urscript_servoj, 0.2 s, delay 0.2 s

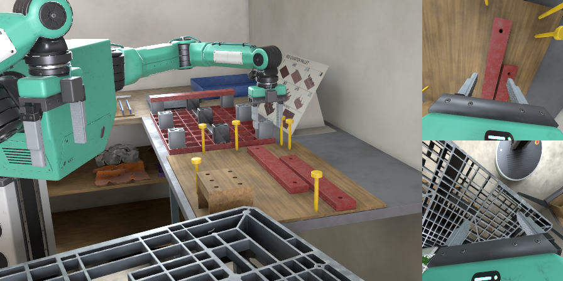R joints 124 85 -86 133 -60 114 -125, 327 -388 336, 0 0 -100, 0 100 0, 110. L joints 85 78 -84 108 90 -92 -29, 506 466 148, 0 0 -100, 86 51 0, 68. Torso joints 643. Base. Camera 793 -1061 576, -28 91 -29, 96 29 -4
servoj([2.1614, 1.4793, -1.5054, 2.3164, -1.0554, 1.9953, -2.1886]) # right
rq_move(0) # right
servoj([1.4853, 1.3609, -1.4608, 1.8870, 1.5639, -1.6009, -0.5061]) # left
rq_move(98) # left
set_torso([0.643])
set_base([0.000, 0.000, 0.0000])

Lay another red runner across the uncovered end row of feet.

servoj([2.1633, 1.4782, -1.5038, 2.3191, -1.0528, 1.9960, -2.1844]) # right
servoj([1.4851, 1.3641, -1.4605, 1.8883, 1.5647, -1.5991, -0.5079]) # left
set_base([0.024, -0.041, -0.0008])
